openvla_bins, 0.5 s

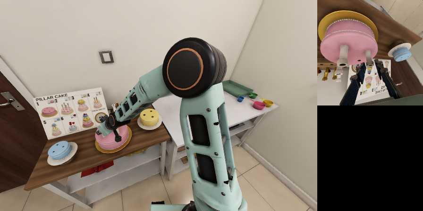R -338 146 633, -64 33 70, -49 52 -70, 34. Base. Camera 650, 0 -80 -60

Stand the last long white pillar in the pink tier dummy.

148 76 145 128 156 149 63 128 128 128
